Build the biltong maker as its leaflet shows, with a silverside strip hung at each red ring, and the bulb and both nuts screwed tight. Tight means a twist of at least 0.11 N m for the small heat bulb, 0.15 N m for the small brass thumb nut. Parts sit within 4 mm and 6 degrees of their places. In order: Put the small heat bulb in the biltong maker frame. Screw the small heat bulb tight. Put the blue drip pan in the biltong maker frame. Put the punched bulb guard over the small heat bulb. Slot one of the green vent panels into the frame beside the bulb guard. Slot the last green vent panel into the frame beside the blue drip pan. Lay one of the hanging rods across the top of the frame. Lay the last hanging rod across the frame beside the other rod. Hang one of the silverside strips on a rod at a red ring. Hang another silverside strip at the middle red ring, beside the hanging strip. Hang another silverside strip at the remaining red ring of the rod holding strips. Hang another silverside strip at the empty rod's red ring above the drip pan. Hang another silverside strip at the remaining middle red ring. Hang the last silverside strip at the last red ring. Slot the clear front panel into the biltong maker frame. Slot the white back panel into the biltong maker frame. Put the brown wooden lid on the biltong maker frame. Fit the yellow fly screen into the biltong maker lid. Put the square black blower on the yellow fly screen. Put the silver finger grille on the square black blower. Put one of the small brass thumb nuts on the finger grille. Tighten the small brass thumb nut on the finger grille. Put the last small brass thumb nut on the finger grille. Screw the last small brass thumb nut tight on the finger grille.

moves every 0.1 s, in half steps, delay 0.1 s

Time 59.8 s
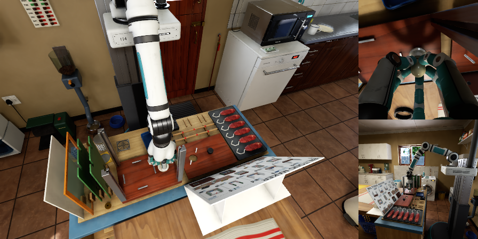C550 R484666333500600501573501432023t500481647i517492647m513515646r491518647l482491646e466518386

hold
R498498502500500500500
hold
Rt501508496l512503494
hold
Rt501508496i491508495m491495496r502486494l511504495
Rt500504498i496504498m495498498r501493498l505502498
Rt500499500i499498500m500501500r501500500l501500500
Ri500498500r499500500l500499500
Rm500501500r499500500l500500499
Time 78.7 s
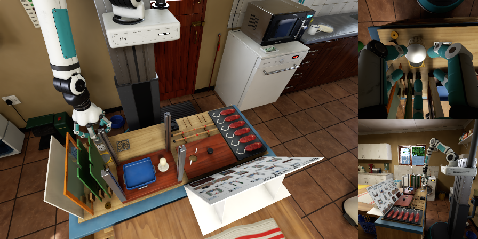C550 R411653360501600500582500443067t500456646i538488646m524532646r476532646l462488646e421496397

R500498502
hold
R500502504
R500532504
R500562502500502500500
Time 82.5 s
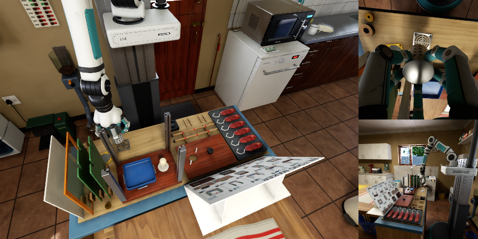C550 R434652359499600500589501455051t500467646i531490645m520527646r480527646l469490646e435495396

R595472474500470498500
R591474458500462498500
R585478445500456498500
R574482432500448498500
R567484425500446498500
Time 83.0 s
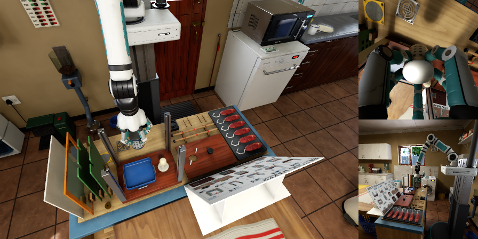C550 R459646348499600500599501487051t500467646i531490645m520527646r480527646l469490646e450494397

R567486425500446498500
R570490435500452500500
R571496460500470500500
R566498485500486500500
R552500500
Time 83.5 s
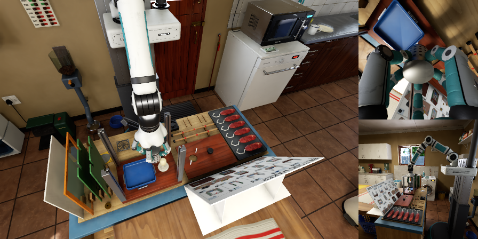C550 R478644332499600501597501525051t500467646i531490645m520527646r480527646l469490646e460501394

R536500504
R516500502498500498500
hold
hold
hold
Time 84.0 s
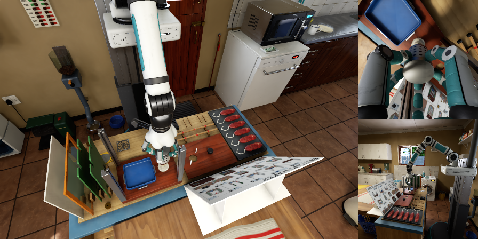C550 R485644332499600500596501527051t500467646i531490645m520527646r480527646l469490646e464503394

hold
R498530502
R498560502
R498568502
R498554500
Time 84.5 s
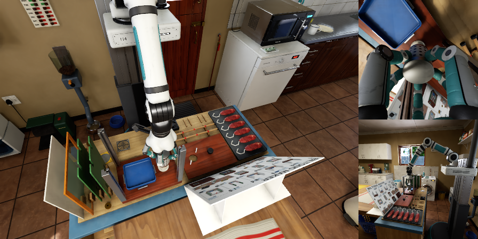C550 R485652332499600500596501527051t500467646i531490645m520527646r480527646l469490646e465507391

R498540504
R498528504
R498514502
hold
hold
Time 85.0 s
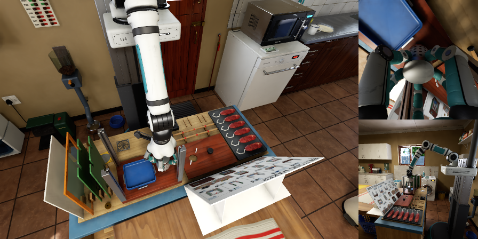C550 R485661332499600500596501527051t500467646i531490645m520527646r480527646l469490646e466514387

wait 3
R498500502i490504496m491490495r508489495
R498504502
R498508502
R498508502
R498508502
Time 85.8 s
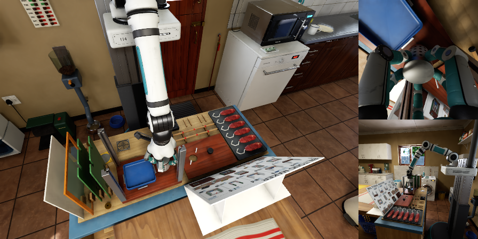C550 R484663332499600500596501527051t500467646i531490645m520527646r480527646l469490646e466516387

R498506502
R498504502
hold
hold
R498498502
hold
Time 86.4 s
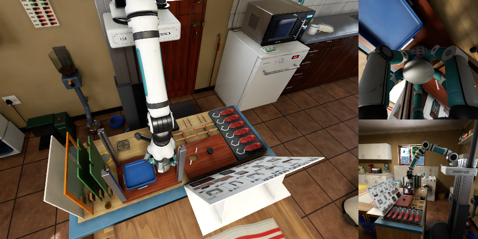C550 R484664332499600500596501527051t500467646i532490645m520527646r480527646l469490645e466516387

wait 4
Rt500504498i495502498m496495498r504495498l506502498
Rt500501500i499500500m500499500r500499500l501500500
Rt500499500i501500500m500501500r500501500l499500500
Rm500501500r500501500
Rt500499500i501500500m500501500r500501500l499500500
Rt500499500i501500500m501501500r499501500
Rt500496500i503499500m502503500r498503500l497499500
Rt500497500
hold
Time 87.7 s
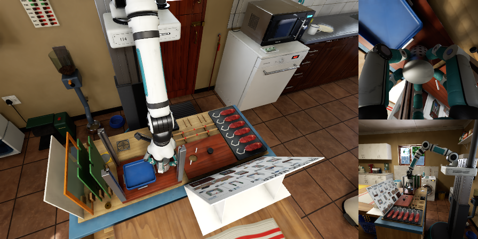C550 R484664332499600500596501527059t500463646i535489646m522530646r478530646l465488646e466516387

Rt500498500i502499500l498500500
R498494500
R498484500r500501500
R498472502m501501500l499500500
R498464502
R498460502
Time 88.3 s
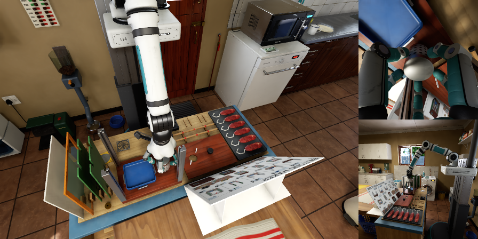C550 R484660332499600500596501527063t500460646i537488646m523532646r477532646l463488646e466513388

R498458502
R498464502
hold
R498496502
hold
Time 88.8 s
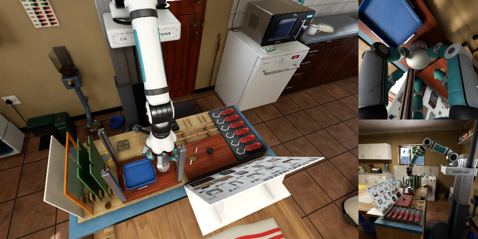C550 R484652332499600500596501527064t500460646i537488646m524532646r477532646l463488646e465508391

hold
hold
Ri501500500
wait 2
R479478494500492500500t500503500i498501500m498498500r501498500l502501500
R460456483500484500500t500506500i494502500m496495500r504495500l506502500
